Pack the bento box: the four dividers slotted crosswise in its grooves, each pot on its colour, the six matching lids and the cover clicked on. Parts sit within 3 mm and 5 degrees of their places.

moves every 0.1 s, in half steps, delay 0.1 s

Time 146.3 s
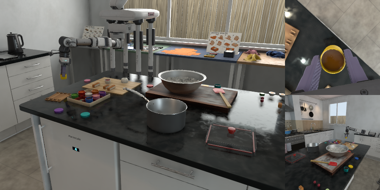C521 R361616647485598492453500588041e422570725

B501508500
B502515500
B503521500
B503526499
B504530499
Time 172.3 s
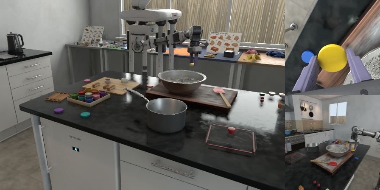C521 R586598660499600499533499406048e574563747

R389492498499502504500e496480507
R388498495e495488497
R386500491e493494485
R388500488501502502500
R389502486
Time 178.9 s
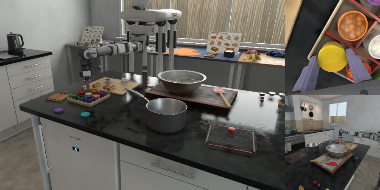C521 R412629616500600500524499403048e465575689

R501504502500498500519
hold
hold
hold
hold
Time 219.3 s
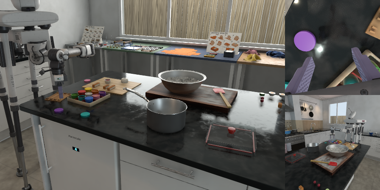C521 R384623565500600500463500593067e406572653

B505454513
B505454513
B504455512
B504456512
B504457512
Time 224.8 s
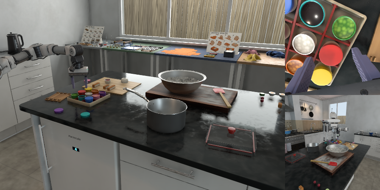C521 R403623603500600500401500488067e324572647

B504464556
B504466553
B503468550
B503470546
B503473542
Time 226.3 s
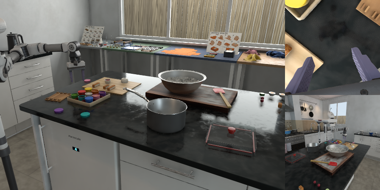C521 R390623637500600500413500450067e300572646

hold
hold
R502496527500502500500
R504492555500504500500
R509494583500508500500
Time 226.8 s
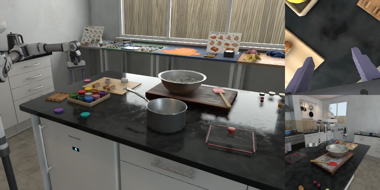C521 R390622641500600500413500451067e300572646

R510496600500510500500
R510500608500512500500
R509506610500512500500
R511512610500512500500
R509518604502510499500
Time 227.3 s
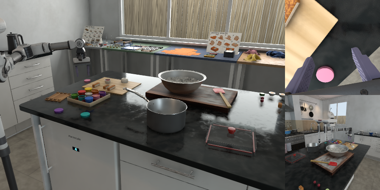C521 R393622668500600499408499460067e304573646

R507518586502508499500
R507516563502506499500
R504508534
hold
hold
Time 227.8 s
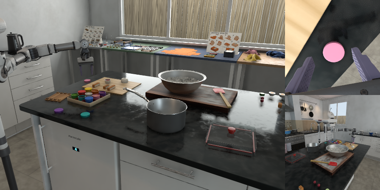C521 R394625685500600500406500465067e313575646

R500500500
R499504502
R497518509
R495536516
R495548516
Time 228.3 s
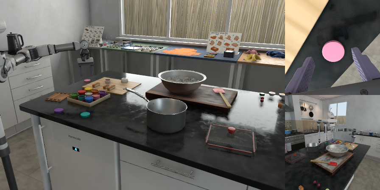C521 R394628686500600500406500465067e313576646

R495550512
R497542505
R500534500
R500518500
R500506500
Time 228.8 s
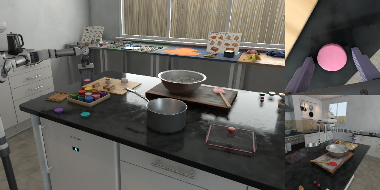C521 R393639688500600500406500465067e313582646

R500502500500500500460
R500502500500500500460
R500502500500500500460
hold
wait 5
R502502501500500500460
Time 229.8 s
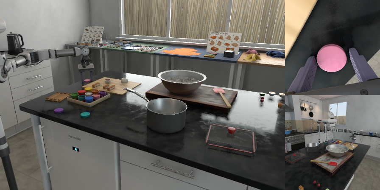C521 R393639688500600500406500465051e313582646

R502502501500500500490
R500502500499500498490
R500502500499500498490
hold
hold
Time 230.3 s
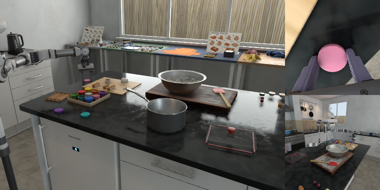C521 R393639688500600500406500465048e313582646

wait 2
R500480500500502500500
R502458499
R503440491502502499500
R508436479
R518444450502502501500
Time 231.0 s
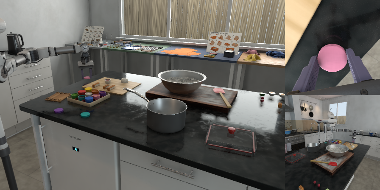C521 R393631688500600500406500466048e313578646

R529458422
R534472406502502501500
R537478401502502501500
R538482398
R540486398501502502500e528496496
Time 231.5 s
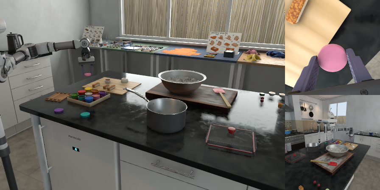C521 R401621667499600503405500468048e313572645

R540490398502504501500
R540492398502504501500
R539494396502504499500
R539496396502504499500
R538500398
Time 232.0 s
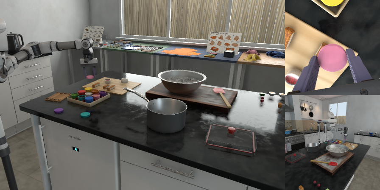C521 R411618639499600506404500471048e322569643

R538504398502502501500
R538506398502504501500
R539508396502504501500
R540512398
R538514398502502499500
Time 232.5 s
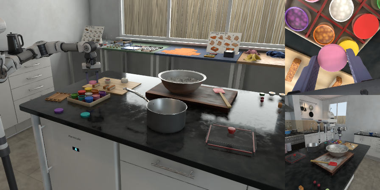C521 R422619612498600508404500473048e338567638

R534516406
R530518420500502500500
R522526447500502500500
R512530471
R503520489
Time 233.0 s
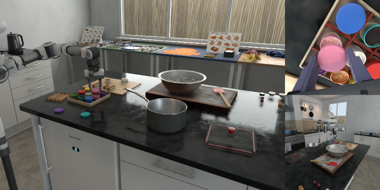C521 R430624589498599510403500475048e353568630

hold
hold
hold
R500506500
R500514500
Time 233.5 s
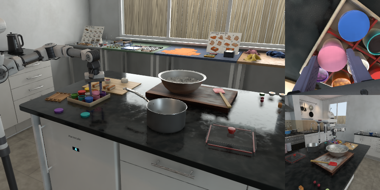C521 R430627588498600510403501475048e354569629

R499514498
R500510500
R499506502
R498504507
R500502506
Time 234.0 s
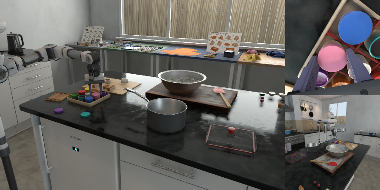C521 R430629588498599510403501475048e354571630

R499502504
R499504502
R499504502
R501504502491500499500
R501506502484500496500
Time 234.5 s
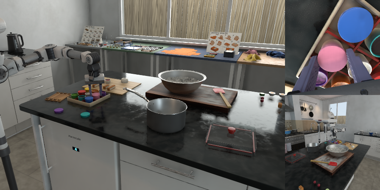C521 R430630589498600509403500475048e353571630

R501510502486500496500
R500516500491500499500
R500522500
R500530500
R500530500500500500500
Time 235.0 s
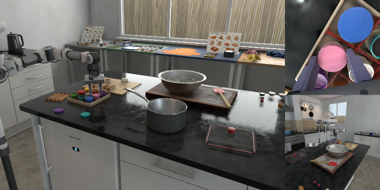C521 R430631589500600500403500475048e350575633

hold
hold
R501520502
R501510502
R501502502
R500494500
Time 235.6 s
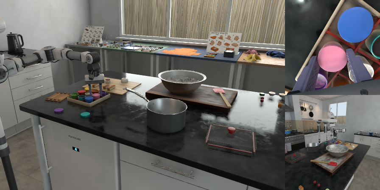C521 R430631589500600500403500475048e350575633

R500492500
hold
hold
hold
R501500498
R500502494
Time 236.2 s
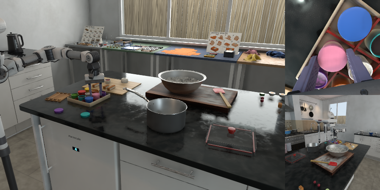C521 R430630589500600500403500475048e350574633

R501504496
R499504498500500500518
R500502500
hold
hold
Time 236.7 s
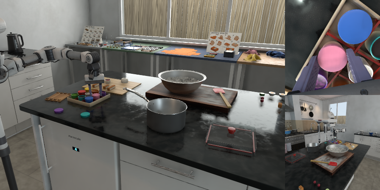C521 R430631588500600500403500475048e351574633

hold
hold
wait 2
R500480500
R499458496500502500500
R499456482
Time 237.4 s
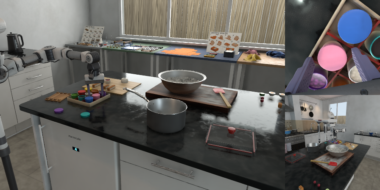C521 R430629588500600500403500475066e351573632

R497470461
R496480432500502500500e526494482
R493486410500504500500
R492494398501504502500
R491498396500504500500
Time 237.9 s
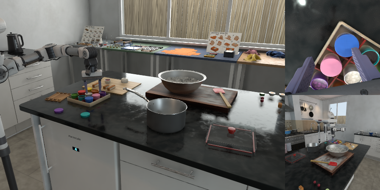C521 R429621575501600500403501477066e356570628

R493504395500504500500
R493508395498504501500
R492512398498504501500
R492516404500504500500
R494516420
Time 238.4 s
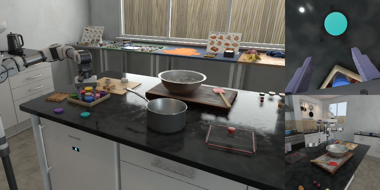C521 R427623546500600500402500481066e369568616

R496514440500502500500
R497508470
hold
R500500500
hold
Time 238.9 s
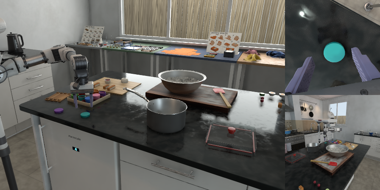C521 R426625534500600500402500482066e375569609

R501504502
R497518511
R496534520
R496546520
R498550515
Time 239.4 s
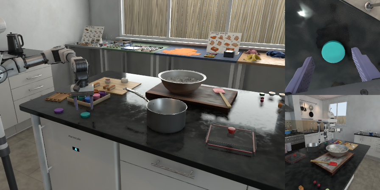C521 R425630536500600500402500482066e374571610

R500546506
R501534502
R500518500
R500506500
hold
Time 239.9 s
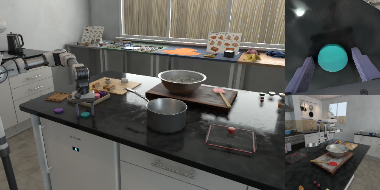C521 R425639538500600500402500482066e374576612

R500502500500500500460
R500500500500500500460
R500500500500500500460
R500500500500500500460
R500500500500500500460
R500500500499500498490
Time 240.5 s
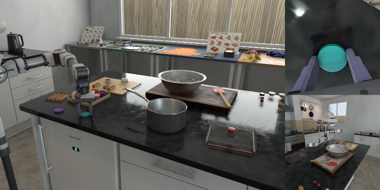C521 R425639538500600500402500482048e374576612

R500500500499500498490
R500502500500500500490
hold
hold
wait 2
R501480502
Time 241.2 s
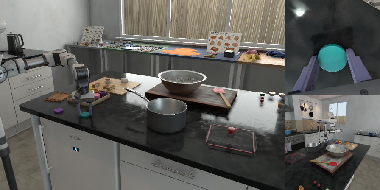C521 R425639538500600500402500482047e374576612

R501458502502498499500
R498442507502498501500
R493438519502498501500
R484446549504498501500e471476528
R473460577504496501500
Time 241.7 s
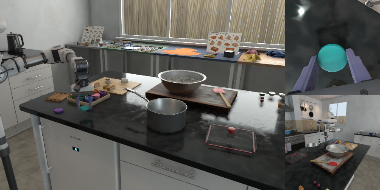C521 R424628539500600501402500481047e372569613

R469474595505496503500
R465484603507496502500
R463492605507496502500
R465498603507496502500
R468504593507496502500
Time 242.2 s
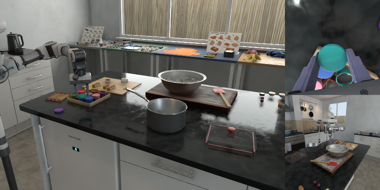C521 R416621564499600506402500478047e355566628

R473510577
R484520551502498501500
R493526525502498501500
R498518507
R500508500
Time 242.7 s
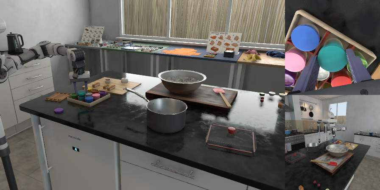C521 R410625582497599510403500475047e343567635

hold
R500500500
R500500500
R500508500
R498518501
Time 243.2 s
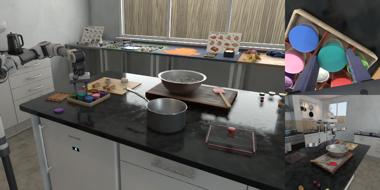C521 R410626582497599510403500475047e343567635

R498518501
R498512501
R499506502
R500504506
R500502506
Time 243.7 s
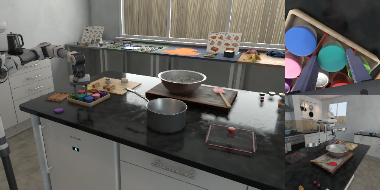C521 R410630582497599510403500475047e343569636

R499502504
R499502502
R499504502
R499506502491500497500
R501508502484500495500
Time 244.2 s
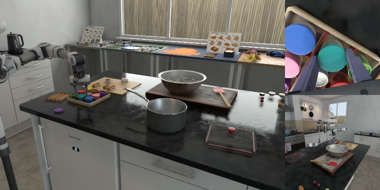C521 R409631583497600510403500475047e342569636

R501512502484500496500
R501516502
R501524502498500501500
R500530500
R501530502
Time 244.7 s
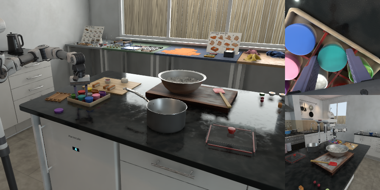C521 R409631583500600500403500475047e338574639

hold
hold
R499520502
R499510502
R501500502
R501492502
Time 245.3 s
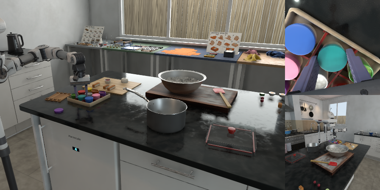C521 R409631583500600500403500475048e338574639

hold
hold
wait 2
R498500499
R497502497
R499504498
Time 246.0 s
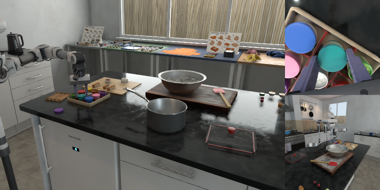C521 R409630583500600500403500475048e338573639

R500506500500500500518
R500504500
hold
hold
hold
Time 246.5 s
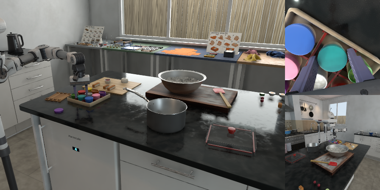C521 R409631583500600500403500475059e338573639

hold
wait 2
R500478500
R499458496
R489458485500502500500
R477470467
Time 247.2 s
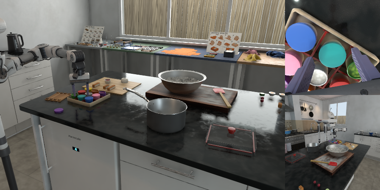C521 R409627583500600500403500475066e338571639

R464482444500504500500
R454490424500504500500e517496493
R446496414500504500500e524494489
R444504413500504500500e529492485
R444510413500506500500
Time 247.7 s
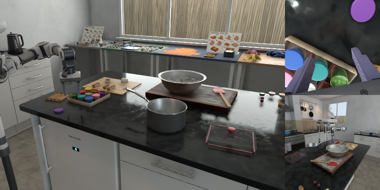C521 R399622567500600500402500478066e341568637

R448514418498506501500
R457514434
R468512451
R484508474
hold
